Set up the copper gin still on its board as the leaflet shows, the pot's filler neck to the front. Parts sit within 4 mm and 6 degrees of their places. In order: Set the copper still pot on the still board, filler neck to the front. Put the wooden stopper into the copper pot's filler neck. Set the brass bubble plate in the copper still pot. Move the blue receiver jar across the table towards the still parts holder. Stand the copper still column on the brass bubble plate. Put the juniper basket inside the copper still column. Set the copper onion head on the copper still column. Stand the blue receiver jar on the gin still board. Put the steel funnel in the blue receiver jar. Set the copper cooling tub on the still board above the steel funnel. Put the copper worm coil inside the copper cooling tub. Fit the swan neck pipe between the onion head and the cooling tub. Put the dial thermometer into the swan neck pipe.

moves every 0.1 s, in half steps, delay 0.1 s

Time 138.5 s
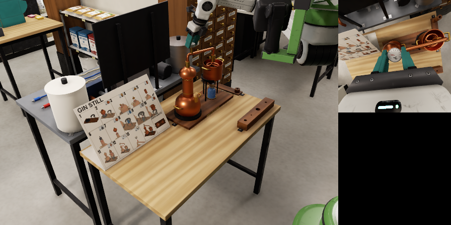C534 R520630587473592529574500568036e616592582

hold
R500502500500500500518
hold
hold
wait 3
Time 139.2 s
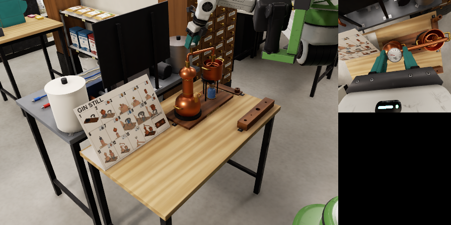C534 R520631587473592529574500568048e616593582

hold
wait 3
R504486495
R508470490
R514452486
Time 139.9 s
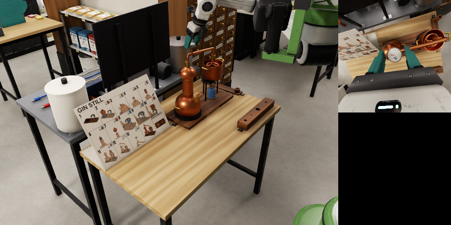C534 R520630587473592529574500568054e616592582

R517442483500500500505
R518438481
R515440482500500500519
R514444486
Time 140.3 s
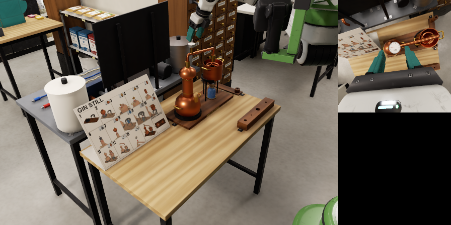C534 R524619584473592529574500568054e618586582

R513446488500500500532
R511446489
R508448490500500500524
R508454490
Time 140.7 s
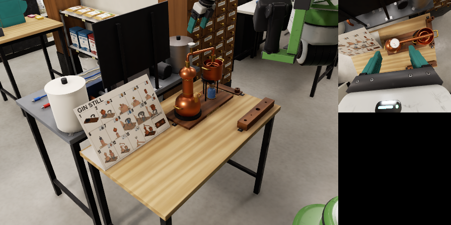C534 R526607581473592529574500568079e619579580

R507466492
R504482495
hold
R500498500
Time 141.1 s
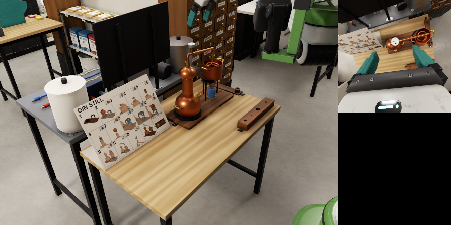C534 R528600579473592529574500568094e619575579

hold
hold
hold
hold
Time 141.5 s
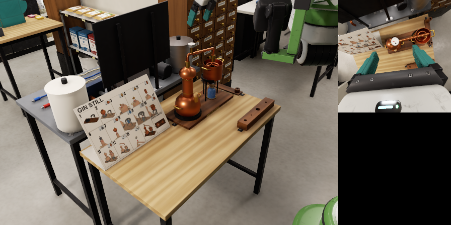C534 R528600579473592529574500568094e619575579

hold
hold
hold
hold
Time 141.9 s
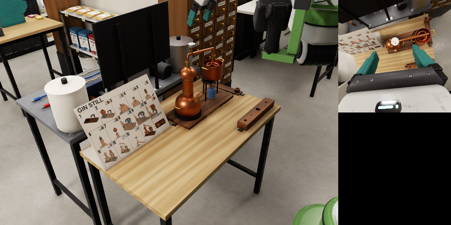C534 R528600579473592529574500568094e619575579

done
